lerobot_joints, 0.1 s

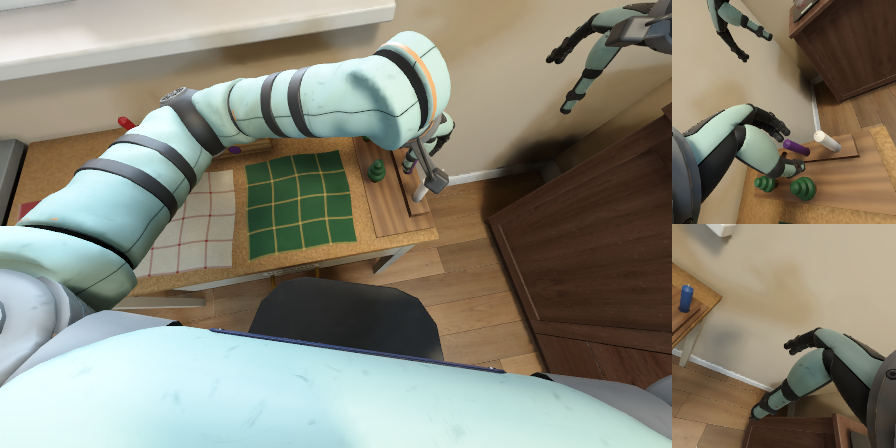R joints 136 90 -122 122 -121 60 -132, 519 -281 984, 0 0 -100, 100 0 0, 81, tips 13 -10 103, 18 89 104, 3 90 105. L joints 79 21 -54 118 82 -114 92, 409 -93 918, 0 0 -100, -74 67 0, 38, tips 12 -14 104, 18 -65 105, 3 -65 105. Torso joints 174. Base. Head 7 59. Camera 166 7 1261, 31 7 -95, 12 -99 -3
{"right_j1.pos": 136.0, "right_j2.pos": 90.1, "right_j3.pos": -122.3, "right_j4.pos": 122.1, "right_j5.pos": -121.2, "right_j6.pos": 60.3, "right_j7.pos": -131.8, "right_grip.pos": 100, "right_thumb_x.pos": 12.6, "right_thumb_y.pos": -10.3, "right_thumb_z.pos": 103.3, "right_index_x.pos": 17.8, "right_index_y.pos": 89.0, "right_index_z.pos": 104.3, "right_middle_x.pos": 3.4, "right_middle_y.pos": 89.6, "right_middle_z.pos": 105.3, "left_j1.pos": 78.7, "left_j2.pos": 21.3, "left_j3.pos": -54.1, "left_j4.pos": 117.9, "left_j5.pos": 82.4, "left_j6.pos": -114.3, "left_j7.pos": 91.7, "left_grip.pos": 48, "left_thumb_x.pos": 12.3, "left_thumb_y.pos": -13.9, "left_thumb_z.pos": 104.4, "left_index_x.pos": 17.8, "left_index_y.pos": -64.7, "left_index_z.pos": 105.1, "left_middle_x.pos": 3.2, "left_middle_y.pos": -65.0, "left_middle_z.pos": 105.0, "t1.pos": 174.1, "forward.pos": 0.0, "left.pos": 0.0, "turn_left.pos": 0.0, "pan.pos": 7.3, "tilt.pos": 59.2}

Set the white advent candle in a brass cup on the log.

{"right_j1.pos": 136.0, "right_j2.pos": 90.0, "right_j3.pos": -122.2, "right_j4.pos": 122.1, "right_j5.pos": -121.2, "right_j6.pos": 60.3, "right_j7.pos": -131.7, "right_grip.pos": 100, "right_thumb_x.pos": 12.6, "right_thumb_y.pos": -10.3, "right_thumb_z.pos": 103.3, "right_index_x.pos": 17.8, "right_index_y.pos": 89.0, "right_index_z.pos": 104.3, "right_middle_x.pos": 3.4, "right_middle_y.pos": 89.6, "right_middle_z.pos": 105.3, "left_j1.pos": 77.8, "left_j2.pos": 16.3, "left_j3.pos": -56.1, "left_j4.pos": 114.1, "left_j5.pos": 78.2, "left_j6.pos": -112.8, "left_j7.pos": 89.9, "left_grip.pos": 48, "left_thumb_x.pos": 12.5, "left_thumb_y.pos": -13.6, "left_thumb_z.pos": 104.4, "left_index_x.pos": 17.7, "left_index_y.pos": -64.3, "left_index_z.pos": 105.1, "left_middle_x.pos": 3.3, "left_middle_y.pos": -65.0, "left_middle_z.pos": 104.9, "t1.pos": 174.3, "forward.pos": 0.0, "left.pos": 0.0, "turn_left.pos": 0.0, "pan.pos": 7.3, "tilt.pos": 59.2}
